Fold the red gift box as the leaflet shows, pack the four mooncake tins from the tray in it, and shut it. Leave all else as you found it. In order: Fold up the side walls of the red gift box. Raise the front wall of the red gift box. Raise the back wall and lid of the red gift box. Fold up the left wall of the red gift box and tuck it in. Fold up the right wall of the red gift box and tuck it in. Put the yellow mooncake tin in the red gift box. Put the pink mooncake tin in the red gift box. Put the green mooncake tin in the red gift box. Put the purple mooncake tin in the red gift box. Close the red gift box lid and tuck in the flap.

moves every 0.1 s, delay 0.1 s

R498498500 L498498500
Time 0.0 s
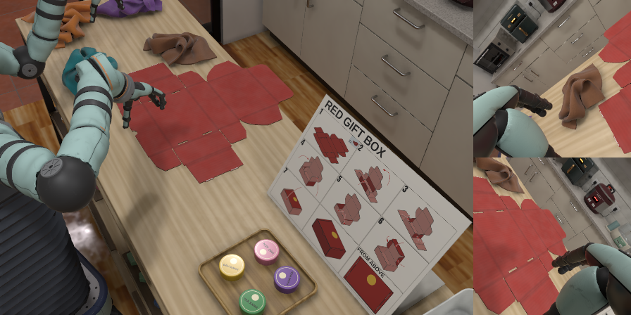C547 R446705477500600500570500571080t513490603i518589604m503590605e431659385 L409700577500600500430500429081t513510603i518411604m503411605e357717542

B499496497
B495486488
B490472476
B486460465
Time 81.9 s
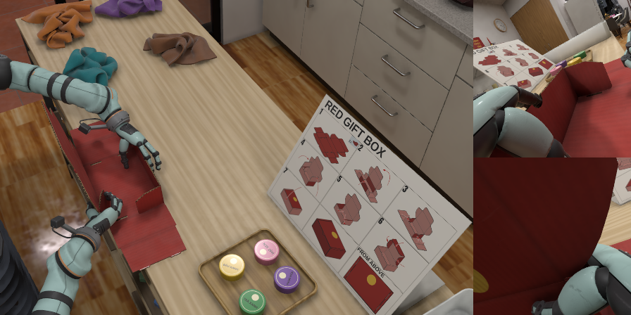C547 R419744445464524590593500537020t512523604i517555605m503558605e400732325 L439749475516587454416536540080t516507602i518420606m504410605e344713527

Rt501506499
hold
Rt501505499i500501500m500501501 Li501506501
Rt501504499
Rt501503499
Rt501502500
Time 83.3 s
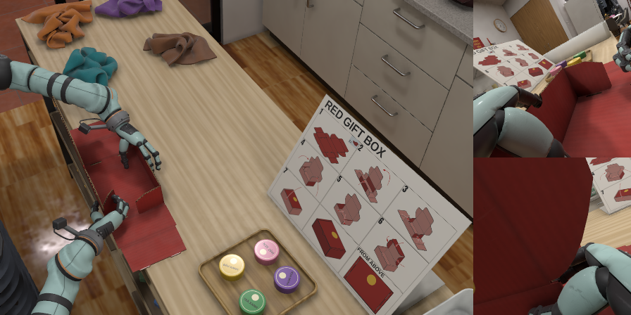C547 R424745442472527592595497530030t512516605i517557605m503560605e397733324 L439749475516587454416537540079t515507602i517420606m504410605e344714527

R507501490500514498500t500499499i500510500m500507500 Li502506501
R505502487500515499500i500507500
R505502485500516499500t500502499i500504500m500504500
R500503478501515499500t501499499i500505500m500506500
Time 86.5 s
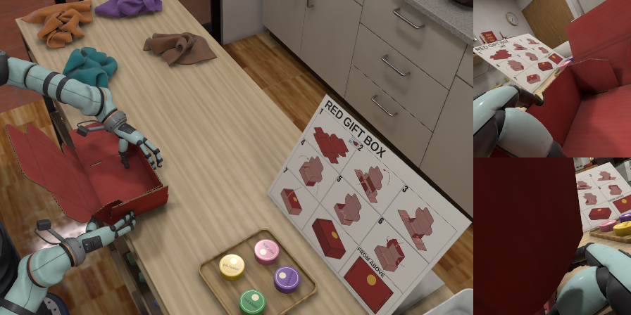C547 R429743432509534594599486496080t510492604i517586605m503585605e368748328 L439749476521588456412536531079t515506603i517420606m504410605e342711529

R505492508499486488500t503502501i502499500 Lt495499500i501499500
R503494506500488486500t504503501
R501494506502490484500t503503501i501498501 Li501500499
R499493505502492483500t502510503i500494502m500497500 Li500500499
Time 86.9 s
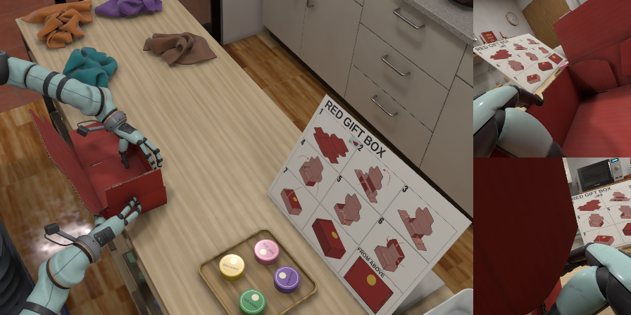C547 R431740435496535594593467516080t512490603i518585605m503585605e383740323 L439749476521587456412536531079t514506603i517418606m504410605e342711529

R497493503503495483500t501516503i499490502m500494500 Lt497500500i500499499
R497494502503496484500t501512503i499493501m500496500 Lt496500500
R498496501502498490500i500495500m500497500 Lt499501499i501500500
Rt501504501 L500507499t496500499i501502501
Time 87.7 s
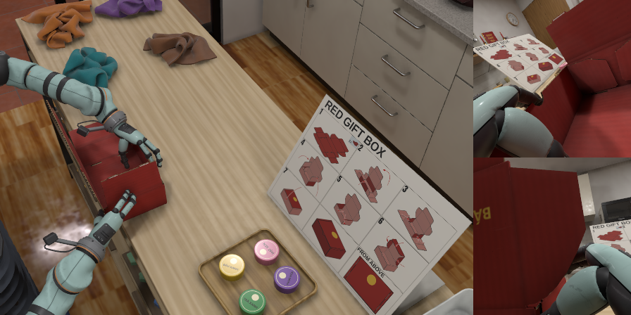C547 R430738436498532595580445521072t512494605i517580606m503580605e381742325 L439749476521587456412537531079t515506602i518418606m504410605e342712529

Ri501501500 Li500506501
Rt500501501m500501500 Lt495500500i500506502
hold
Ri501501500 Lt497500500i500504501
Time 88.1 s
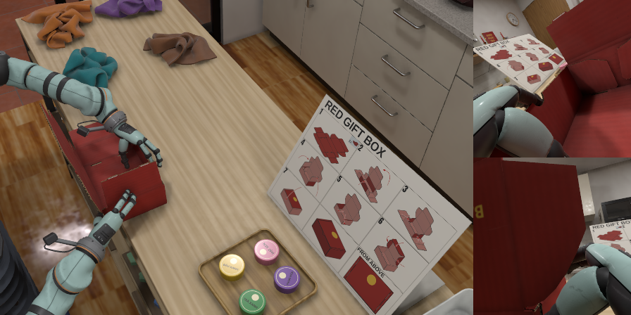C547 R430738436498532595581445521076t513492604i517581606m503581605e381742325 L439749476521587456412537531078t515506602i517421607m504410605e342712529

Lt496499500i500502500
Lt497499500i500501500
Lt496499500i500499499
Rt500502501 Li501499499
Li501499500
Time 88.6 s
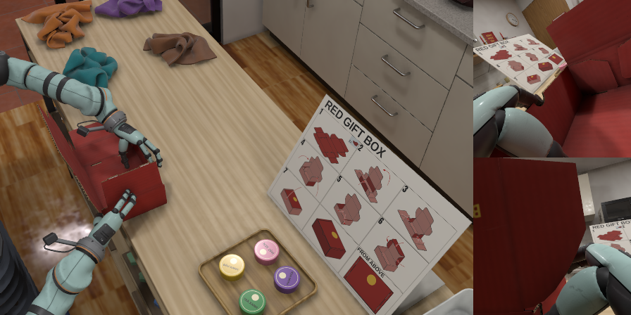C547 R430738436498532595581445521077t513492604i517582606m503581605e381742325 L439749476521587456412537531078t514506603i517421607m504410605e342712529

L499507499499499498500
Rt500505502i500499500
Lt500501500i500502500
Lt497500500
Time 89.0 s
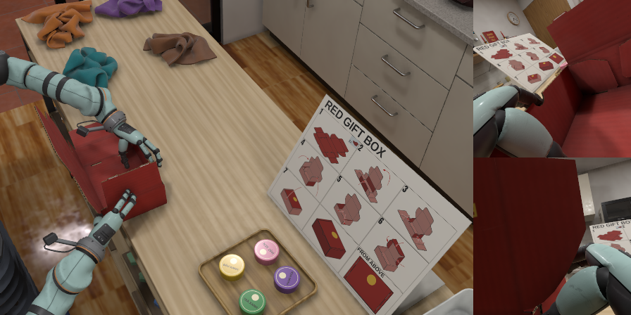C547 R430738436498532595581445521078t513490604i517582606m503581605e381742325 L439749476521587456412536530079t514506603i518418606m504410605e342711529

R500499503500497499500t500504501 Lt498500500
R502499505501490497500 Lt496500499
R503499506501485497500i501500500 L500507499t496500500
R503499506500483497500 Lt497500500i500502501
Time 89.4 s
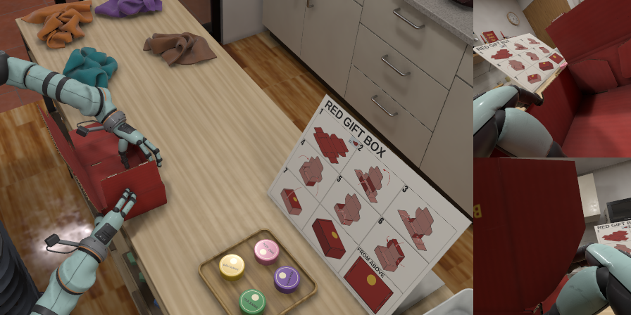C547 R430737437492532594578443526077t514491604i517581606m503581605e385740324 L439749476521587456412537530078t514505603i517420606m504410605e342711529

R503499507498482498500 Lt498500501
R502500508497482499500 Lt497499500
R501501509496483500500t498503501e535477507
R500502509494483502500e534475509
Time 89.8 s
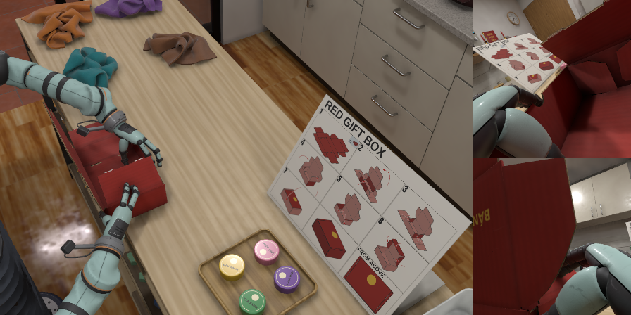C547 R431737439469533589567441545079t515491604i518581606m503584605e400731324 L439749476521588456412536530079t514506603i517419606m504410605e342711529

R499503508491484503500e535471510 Lt500499500
R499505508488487504500 Lt496499500
R499506508486490503500t497508502i500498500m500496500 Lt497499500i501502500
R499506507483495500500t497512503i500495501m500495501 Lt499499500
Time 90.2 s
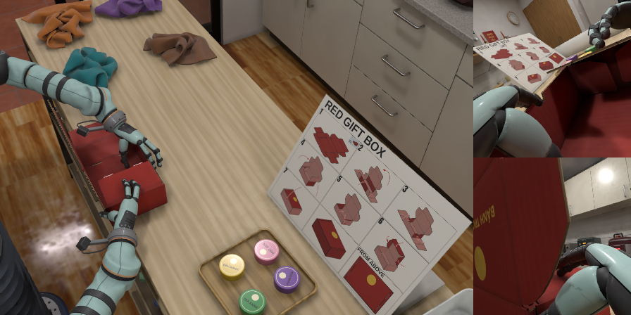C547 R430739441449540576558451565080t516490603i518581606m504584605e414720327 L439749477521588457412536530079t514506602i517419606m504410605e342711529

R499506505482498498500t497513503 Lt497498500
R499505504483499496500t498510502 Lt496498500
R500504503484498493500t498507502i500501500m499498500
R500504501485495492500t498504501
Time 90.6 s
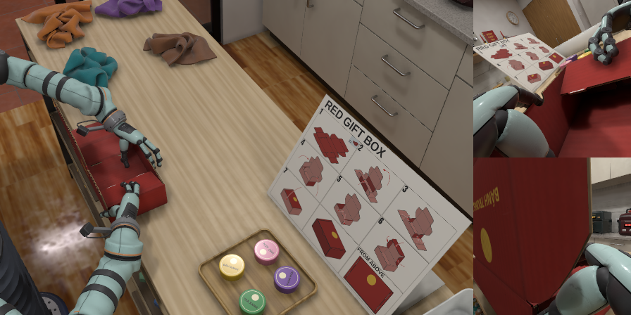C547 R429742442446558561553467578073t515493605i518577607m505582606e425703331 L439749477521588457412536530078t513506602i517420606m504410605e342711529

R501503498487491491500i500503499m499499500
R501502495490489491500t498503500i500503499 Lt497499501i500502501
R501502495492489491500t498506501i500499500m499497500 Li500503501
R502502497493492491500t499506501i500497500m499495500 L500508499499499497500
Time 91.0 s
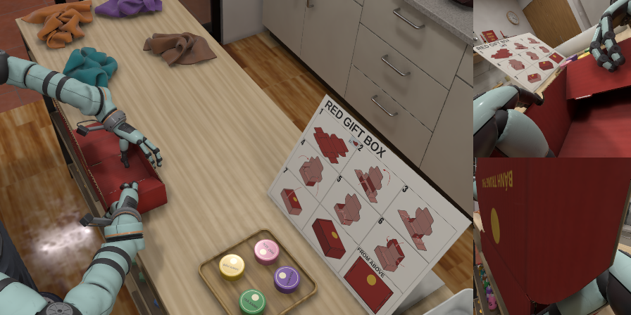C547 R429743441449574544540476588073t514496605i518579606m505584605e431687336 L439749477521588456412536530078t514506602i518419606m504410605e342711529

R502501499495494491500t499506501i500496500m499494500 L499508499499497497500
R502501500496493492500t500506501i500496500m499493500 L499508499499497497500e497504500
R502502500496493493500t500506501i500497501m499493501 L500509499499497497500i500502500e498504499
R503502501497493494500t500506500i500496500m499492500 L500509500499497497500e497507498
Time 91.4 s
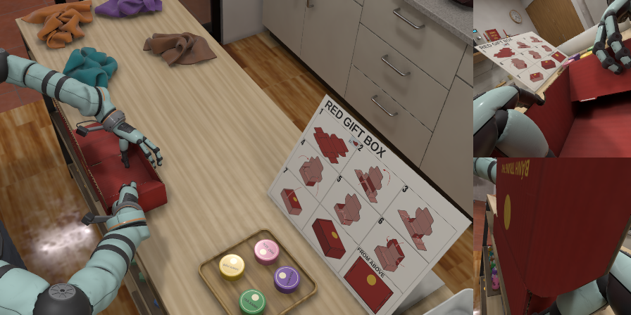C547 R430744440455583532527478594065t513502606i518576606m504584605e433681340 L439749477522588457411536528078t513505603i518420606m504410605e342710530

R503502501497492494500t500506500i500496500m499492501 L500509500499497497500i500501500e496509498
R503502501497491495500t500506500i500496500 L500509499499496497500i500502501e496510498
R504502502497490496500t500507499i500496499m500493500 L500509499499496497500
R505503502498490497500t500507499i500495500m500493500 L500510499499497498500i499502500
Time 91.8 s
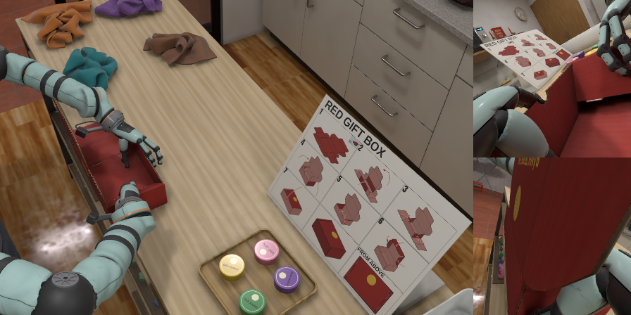C547 R432746440459588523513481597053t513509606i518571606m504579605e435679344 L439749478524588458410536524077t514505603i518421606m504410605e342709531

R505503502498489497500t500507499i500495500m500493500 L501510499500497498500i499501500
R505502503498489497500t500510498i500491499m499490500 L501510500500497497500i500500499
R505502503498488497500t501513496i500487497m499484499 L501510500499496497500i500499500
R506503503498488498500t500497499i500499499m499491500 L501510500499496497500
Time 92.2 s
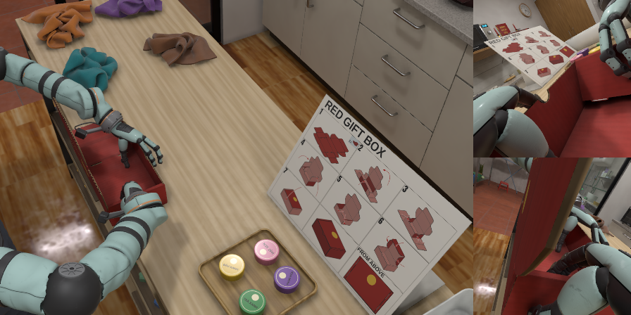C547 R434747441461591514496483598039t513517605i518565606m504573605e436680349 L439749478526588460409536520076t514504603i517421606m504410605e341709531

R507503504496487498500t500503499i500499500m500502500 L501510500499497497500i500493499
R506504505494485498500t499505499i500499500 Li501491498
R505504505492484498500t500514497i500492499m500501500
R505504505492484498500t502522493i499485496m500494499
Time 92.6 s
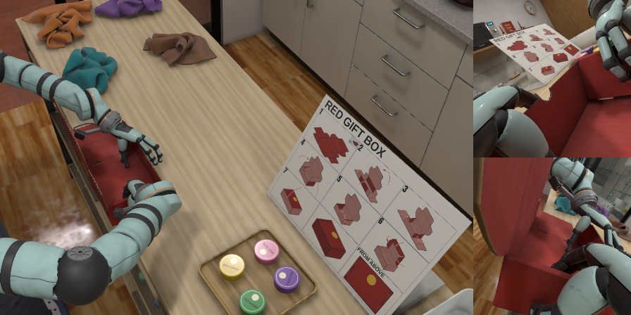C547 R436748442462592503478488597032t513519604i518562605m504568605e438682358 L439749478527588460408536517077t514503603i517418606m504410605e340711531

R505503504493486498500t503530487i499479493m500490498 Li500498499
R503502503496490499500i499483494 L502510498i500498499
R503501503498493499500t501529487i499480494m500493499
R503501503499496500500t500530486i499480493m500495499
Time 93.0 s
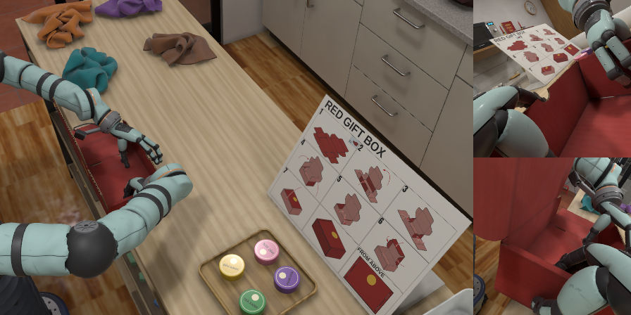C547 R437750442465592484456498590021t516526603i518557604m504562603e439681369 L439749478527587460408536517080t513503603i518411604m504410605e340711530

R503501502499498501500
R502502501500499501500
R502501500501499501500 Li501501500
R502501500502499502500 Li501502500
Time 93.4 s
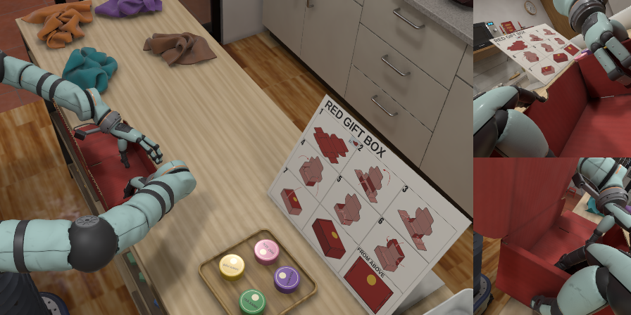C547 R438750442464592482452498588019t517526604i518556604m504560603e439682372 L439749478527587460408536517081t513504603i518409603m504410605e340711530

R503501499503499503500 Li501503501
R503500498505500504500t498529486 Li500505502
R503500498505500503500 Li500505502
Li499507502
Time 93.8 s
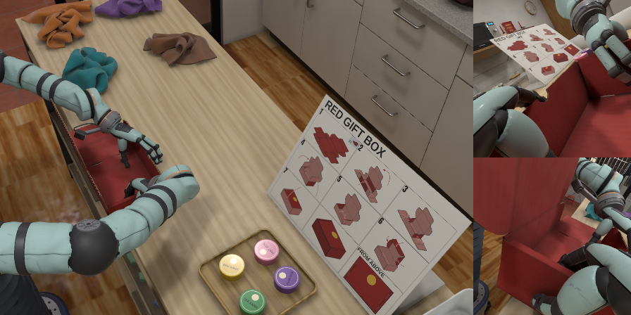C547 R438750442460591486451492587016t517528603i518556604m504559603e439684370 L439749478527587460408536517080t513504603i518412604m504410605e340711530

R501499501t497527487i499477492m500494499 Li500507502
Li500507502
Li500507502
Rt497528485i494485494m500496499
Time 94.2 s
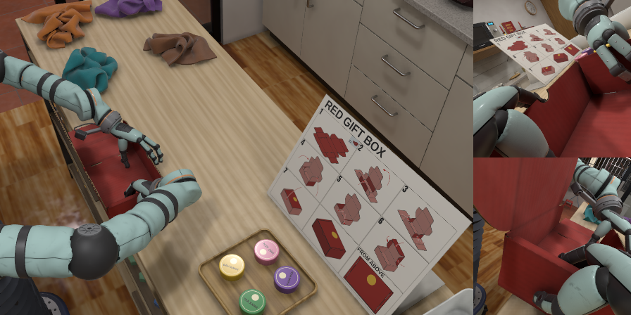C547 R439750441460591488451490586006t517532603i523548603m504555603e439684370 L439749478527587460408536517079t513505603i518417605m504410605e340711530

R500496501502500503500
R500494501505500505500
R500492502506500506500t500527485i497483492
R500490502506500506500 Li500502500
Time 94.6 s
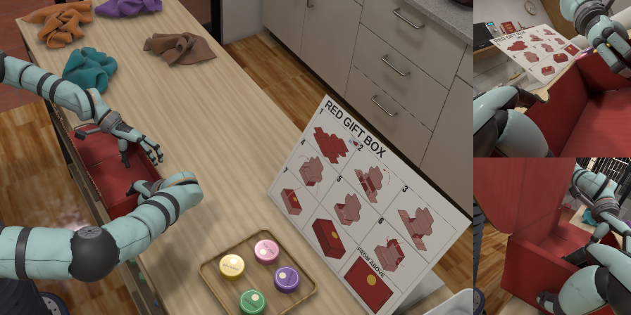C547 R439749441457590491451485586004t513533603i518549604m504551602e439685369 L439749478527587460408536517077t512504603i517420606m504410605e340711530

R500491502505500504500 L500511498500503497500i500501500
Rt503527485i500482492 L500512496500507497500
R500495503501500501500 L500512496500506497500t498501499
Li501500500
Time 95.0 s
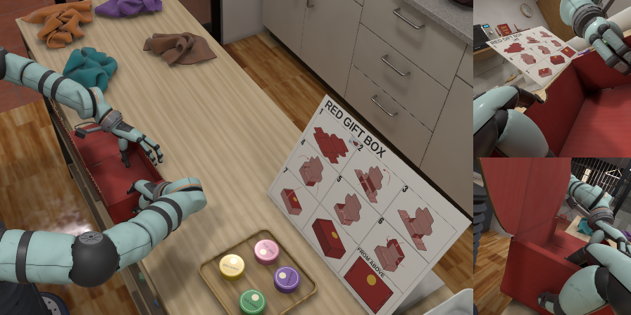C547 R439748441452588496452478585004t512533603i517549604m504551602e439687367 L439749478525588459409536521076t513504603i517421606m504410605e341708531

R499495502
hold
Lt496500500
hold
Lt495500500
hold
R499500502498499502500t501523489i496485493m500501501
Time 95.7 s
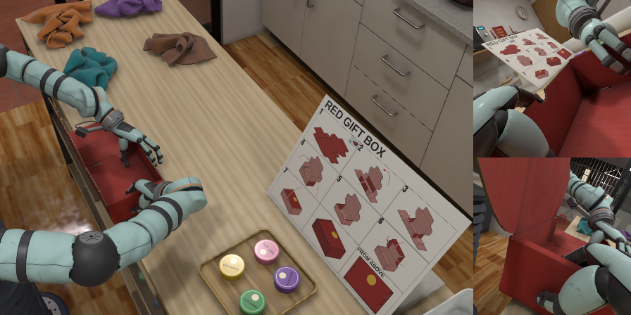C547 R439748441452588496452478585004t513533603i520549605m504551602e439687368 L439749478524588458410536523077t515504602i517420606m504410605e342707531

R500506504494497504500t501520491i496487494m500503501
R500510505492497504500t500518492i497488495
R500513506491497503500t500517493i500489496m500503501 L500510498499500497500t496500501i500502501
R500513505494498502500t501517493i501490496
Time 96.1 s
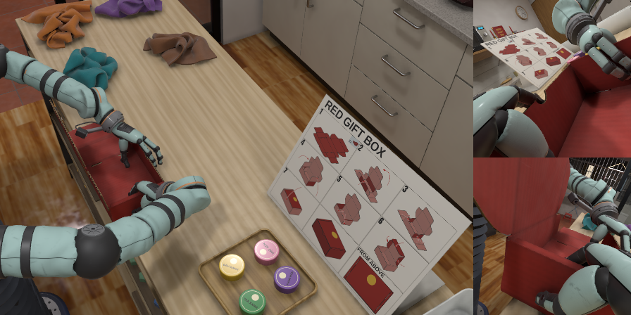C547 R439750441448585488451482585005t514533603i516549604m504553603e438689374 L439749478524588459410536524077t513504602i517419606m504410605e342707531

Rt500515494 Li501502500
R499512504497500502500t499513496i500492497m500502501 Lt500500501
R498512504t498511496i499493497 Lt501500500
R498513504t499505498i499497499m500501500 Lt502501500
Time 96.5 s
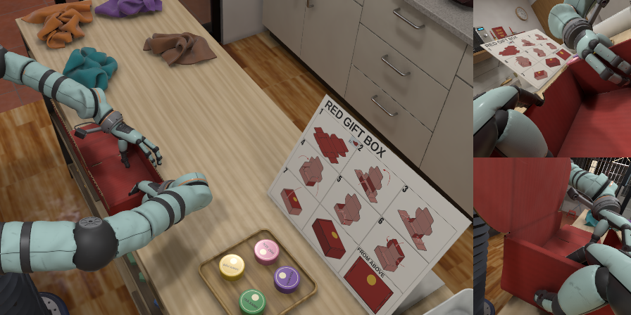C547 R439750441448584485450484585007t517532603i518549605m504555603e438690377 L438749477525588458410536524077t510504603i517419606m504410605e342708531

Rt499501499i500501500m500499499 Li501502501
R497513504t499500499i500502500m500500499 Lt502502500i501503501
Rt498501500i500503501m500501500 Lt502502500i500504501
Rt498503499i500504500m500503500 Li500506501
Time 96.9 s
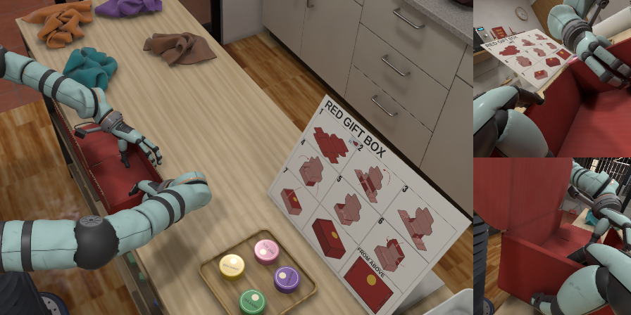C547 R439751443449585484449485585013t518527604i518549604m504555603e438690378 L439749477525588459410537524077t512503603i518418606m504410605e342708531

R498509499t498503499i500503500m500502500 Lt501502500i499506501
Rt498504498m500499500 Li499507502
Rt497505498m500497500
Rt497506498m500496500 Lt502501500i499506501
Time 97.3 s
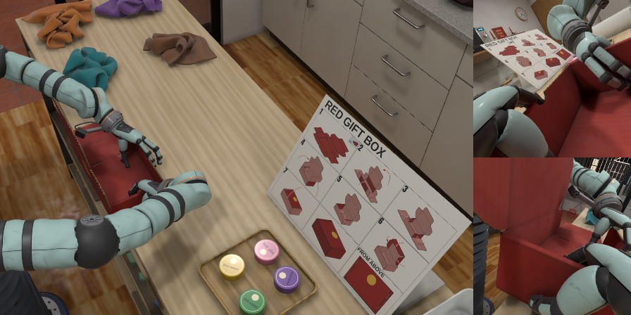C547 R439751443449585484449485585017t518526604i518553604m504558603e438690378 L439749477525588459410537524076t512504603i518420606m504410605e342708531

Rm500497500 Li499506501
Rt497507498 Li500505500
Li500503500
Rt497508498 Lt503501500
Rt497509498
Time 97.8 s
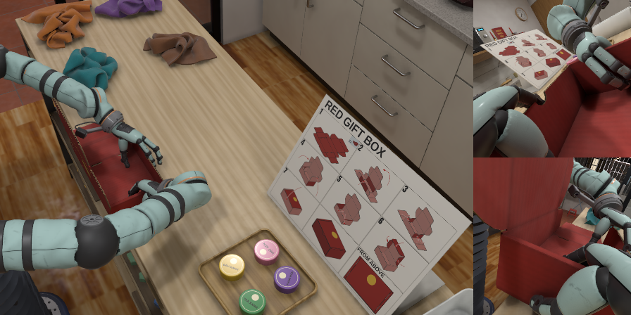C547 R439751443449585484449485585014t517526603i518553604m504553603e438690378 L439749477525588458410537524076t513504603i518421606m504410605e342708531

hold
Rt497510497
hold
Lt503501500i500503501
Rt497511496 Lt504501500i500504501
hold
Rt496511496 Li499505501
Rt496512496 Lt504501501i499505501
hold
Li500505501
Rt497513496 Lt505501500
R499504500498501503500t497512496i500501500m500501500 Lt505501500
R502484502498502501500
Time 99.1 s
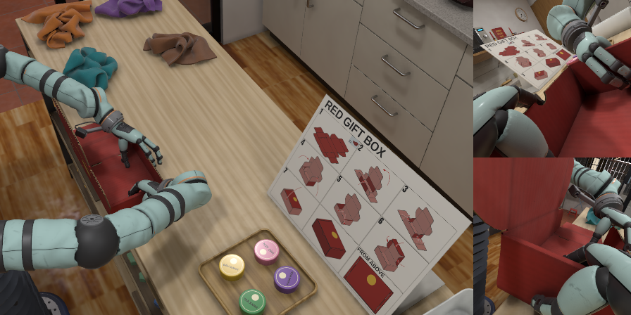C547 R439751442450585484449486585013t516527603i518553604m504553603e438690378 L439749477525588459410537524076t513504603i517421606m504410605e342708531

R506463504499504499500t497510496i500503500m500502500
R507453505501506496500t497503498i500506501m500505501
R504457506502508493500t498502499i500504501m500503502 Li500501500
R499473511501510492500t498494500i500507501m500507502 Lt501501500
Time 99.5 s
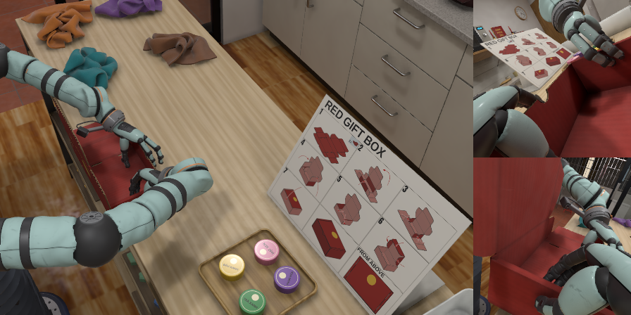C547 R442740444453587486452488587014t512529603i518556605m504555603e439681373 L439749478524588458410536524075t516504603i517424607m504410605e342707531

R494490517500512493500t500493501i500502500m500503501 Lt500501500i500499500
R489497525500513493500t501484502i500507500m500508500
R486501528500512494500t502492502i499500500m500501500 Lt500502500i501499500
R489511521500507496500t501489501i500505500m500506500
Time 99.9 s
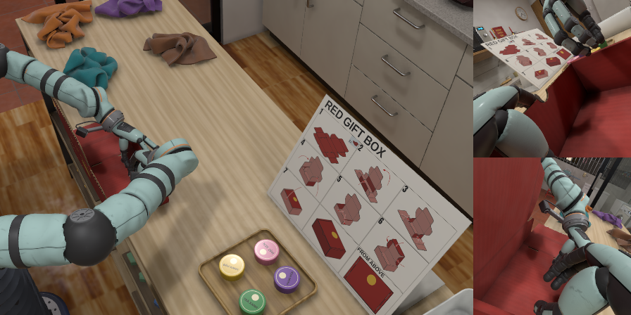C547 R440733452462592493467493594026t511522603i518561605m504561605e439674370 L439749478524588458410536524075t516504603i517422607m504410605e342707531

R493523511t501496501i500501500m500501500 Lt499501500
R496535504500501500500t500492500i500507500m500506500
R499542501
R499538500t500496500m500504500 Lt498502501
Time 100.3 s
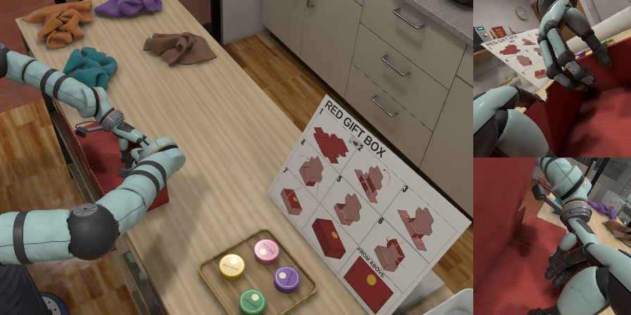C547 R437742458465593494472495596039t512513605i518565605m504566605e439678374 L439749478524588458410536524075t515503603i517421606m504410605e342707531

R499528500
R500515499 Li501500500
Lt498501500
Rm499501501
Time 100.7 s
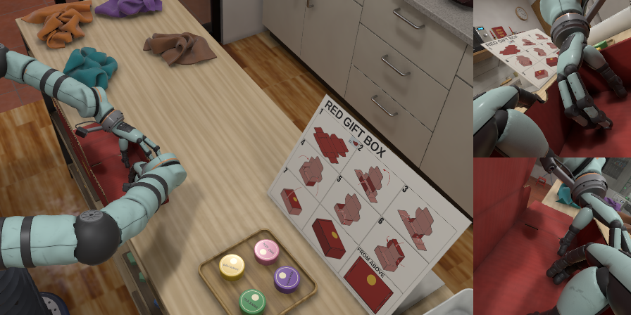C547 R437753459465594495472495596048t514508604i518570606m504569605e438685377 L439749478524587458410536524075t514503604i517420606m504410605e342707531

Lt498502499i501500500
Rm499502501 Li501501500
Rt498501500
Rm498502501
Rm498502502
Li501502501
hold
Rt497501501m498503502 Li501503501
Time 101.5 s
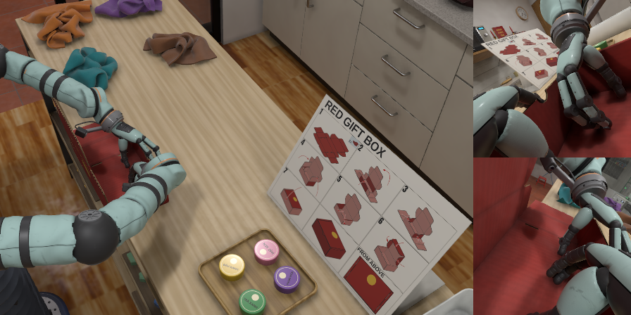C547 R437753459466594495472495596048t514508604i518570605m504569605e438685377 L439749478524587458410536523076t514503603i517419606m504410605e342708531

Li501504501
Lt497502500
Rt497501500 L501497497e500499501
Rm498504502 L502475498
Rt498500500m498502501 L502459501501500498500t499502501i501504501m500502500
Rt499504500i500496500m499499501 L500461507502499500500t501504501i500495499
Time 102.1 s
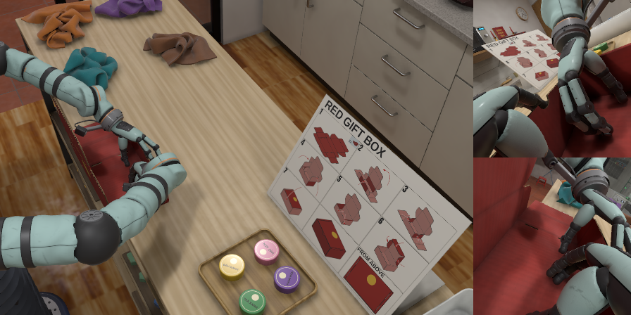C547 R437753459465594495472495596048t514509605i518570605m504569605e438685377 L439745477525587458410537523076t512504603i518422607m504410605e342705532

Rt499506500i500495500m499498500 L495472515505497503500t501500501m500506500
Rt499504500i500497500 L489483525509495506500i499494498
Rm499499500 L484489531512494509500t501494500i500501499m500505500
Rt499503500i500502500 L481491533513494510500t500495500m500505500
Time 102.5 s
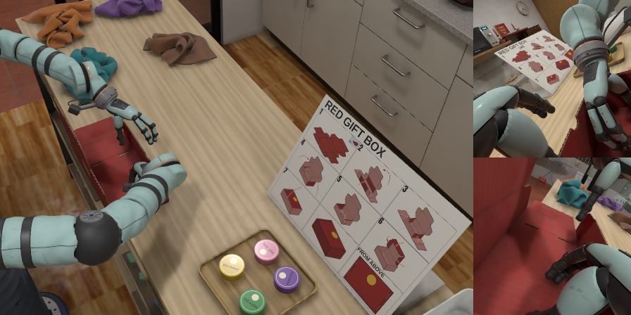C547 R437753459465594495472495596045t514509605i518566606m505569605e438685377 L437733484523591466408531522077t512506604i518418606m504415605e340694537

Rt499502500 L481492534514494511500t500494500i500505500m500505500
Ri500502500m499500501 L483493533513493513500t500495500i500505500m500505500
Rt498501500 L487496531511491513500t500494500i500505500m500505500
Ri500501500 L490500527510490513500i500504500m500505500
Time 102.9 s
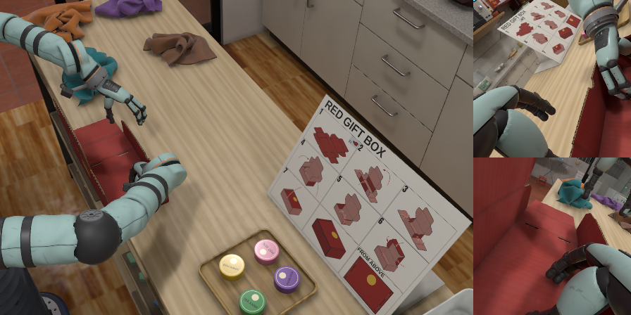C547 R437753459465594494472495596046t514509605i518568606m505569605e438685377 L428730500510599487402512517066t513500604i518422605m504420605e335683541

L492507523508489512500t500495500i500504500m500505500
Ri500501500 L492516521505490510500t500498500i500501500m500501500
L491525514503493507500t500492500i500505500m500502500
L490532505t500499500i500501500m500502500
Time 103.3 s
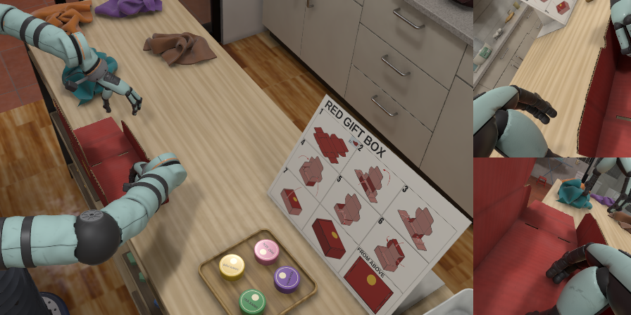C547 R437753459465594495472495596047t514509604i518568606m505569605e438685377 L424733511494600499400494502056t513494604i518427605m504426605e335678541

Rt498501500 L487527497501502501500t500495500i500503500
L483513492500507500500t500502500i500499500
L482503491500512500500t500502500
L484499492500516500500
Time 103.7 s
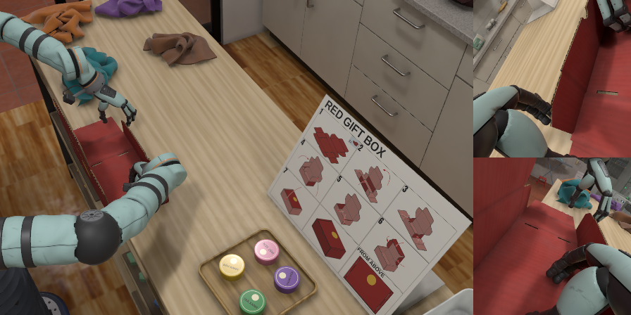C547 R437753459465594495472495596047t514509604i518569606m505569605e438685377 L417744511492600500400492504050t513491604i518429605m504427605e332683542

L486499493500519501500
L487499492500519501500
L490499491499519500500i500502500
L493500488499519498500
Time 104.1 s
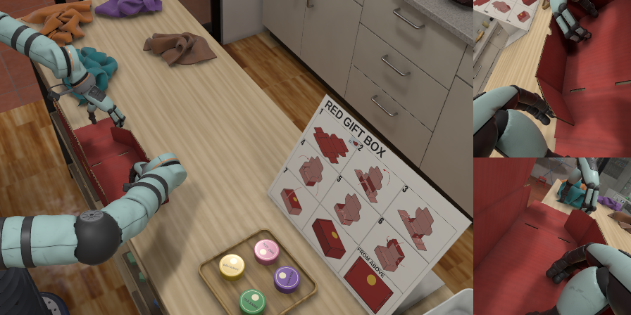C547 R437753459465594495472495596047t514509604i518569606m505569605e438685377 L411743508492600503405492530053t513493604i517427605m504427605e327682544

L496501485498518497500
L500501483497518496500e503506499
L505501483496518495500
L510501485496517494500i501500500
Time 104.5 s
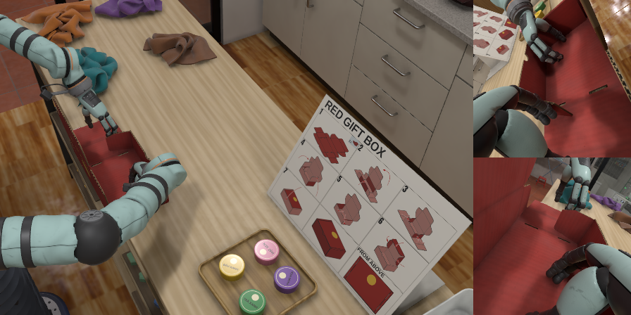C547 R437753459465594495472495596047t514508604i518569606m505569605e438685377 L409744502497600502417497555052t513493604i517429605m504427605e326684544

L515502486494516493500
L518502485493516493500
L524502486495515492500i500499500
L532503488499514490500m499500500
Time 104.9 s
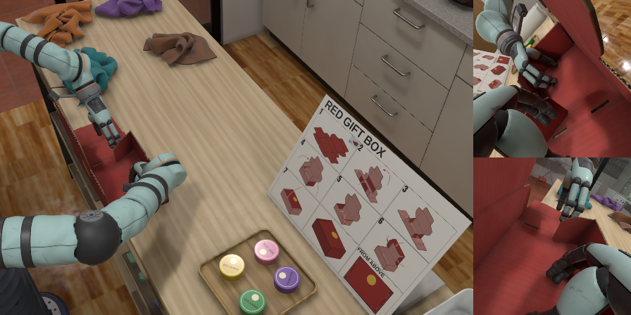C547 R437753459465594495472495596047t514508604i518569606m505569605e438685377 L415745495507599492434510574052t513493604i518429605m504428605e331692541

L529502491501510491500
L515501496501504495500m499499500
hold
hold
